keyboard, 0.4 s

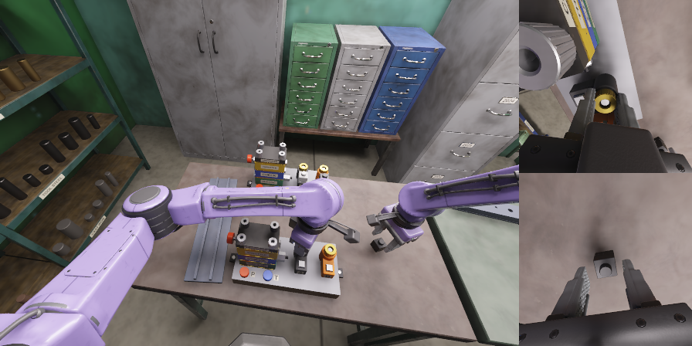R 372 616 286, 0 100 0, -29 0 96, 46. L 116 556 242, 0 100 0, 59 0 81, 29. Base. Camera 669, 0 74 67, 100 0 0

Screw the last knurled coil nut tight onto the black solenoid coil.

R> f21 L> x29
